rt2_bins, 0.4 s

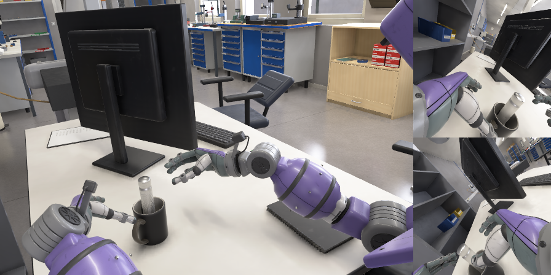R 680 263 165, 18 94 -30, 98 -19 0, 54, tips 15 13 124, 24 81 125, 6 82 125, -10 40 67. L 661 422 129, 31 -76 -58, -93 -38 0, 96, tips 15 12 123, 21 -106 124, 4 -106 125, -13 -107 122. Camera 17 505 545, 82 -42 -38, -48 -88 -7

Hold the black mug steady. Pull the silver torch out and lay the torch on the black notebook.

0 129 155 121 115 130 128 111 128 128 128 128 128 128 128 128 128 128 128 128 134 100 110 126 128 126 0 128 128 128 128 128 128 128 128 128 128 128 128
